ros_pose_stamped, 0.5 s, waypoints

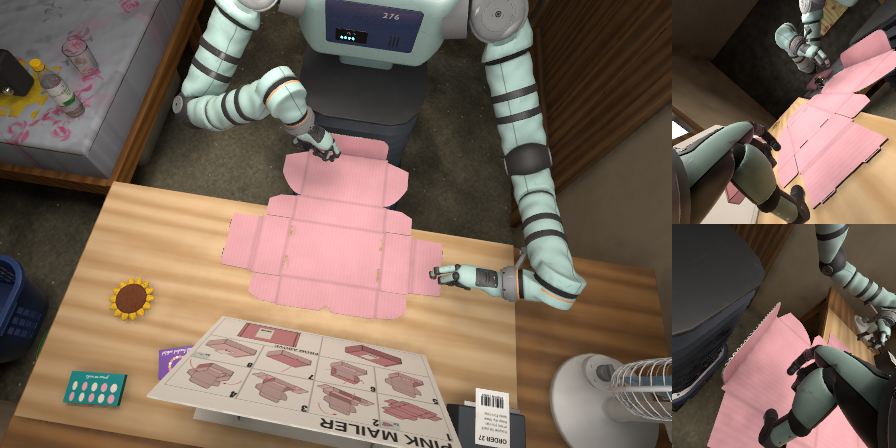R 329 -86 827, -4 -21 -98, 17 96 -21, 34, tips 13 8 92, 13 71 93, 5 37 62. L 578 223 818, 0 -42 -91, 0 91 -42, 34, tips 13 -7 93, 12 -71 93, 5 -37 62. Base. Camera 820 -4 1600, -39 -1 -92, -14 99 5
right_pose: {position: {x: 0.3287, y: -0.0857, z: 0.8266}, orientation: {x: -0.088, y: -0.991, z: 0.105, w: 0.012}}
right_gripper: {position: 0.0335}
right_thumb: {thumb_x: 0.0127, thumb_y: 0.0077, thumb_z: 0.0924}
right_index: {index_x: 0.0125, index_y: 0.0708, index_z: 0.0932}
right_middle: {middle_x: 0.0054, middle_y: 0.0367, middle_z: 0.0621}
left_pose: {position: {x: 0.5780, y: 0.2231, z: 0.8179}, orientation: {x: 0.002, y: -0.976, z: 0.217, w: 0.000}}
left_gripper: {position: 0.0342}
left_thumb: {thumb_x: 0.0130, thumb_y: -0.0071, thumb_z: 0.0928}
left_index: {index_x: 0.0125, index_y: -0.0712, index_z: 0.0930}
left_middle: {middle_x: 0.0051, middle_y: -0.0365, middle_z: 0.0623}
base: {forward: 0.0000, left: 0.0000, turn_left: 0.000}

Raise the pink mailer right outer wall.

right_pose: {position: {x: 0.3289, y: -0.0866, z: 0.7631}, orientation: {x: -0.088, y: -0.991, z: 0.104, w: 0.010}}
right_thumb: {thumb_x: 0.0124, thumb_y: 0.0075, thumb_z: 0.0928}
right_index: {index_x: 0.0125, index_y: 0.0707, index_z: 0.0932}
right_middle: {middle_x: 0.0055, middle_y: 0.0367, middle_z: 0.0622}
left_pose: {position: {x: 0.5782, y: 0.2193, z: 0.7763}, orientation: {x: 0.002, y: -0.976, z: 0.216, w: 0.000}}
left_gripper: {position: 0.0339}
left_thumb: {thumb_x: 0.0130, thumb_y: -0.0070, thumb_z: 0.0927}
left_index: {index_x: 0.0124, index_y: -0.0706, index_z: 0.0927}
left_middle: {middle_x: 0.0051, middle_y: -0.0365, middle_z: 0.0624}
base: {forward: 0.0001, left: -0.0001, turn_left: 0.000}
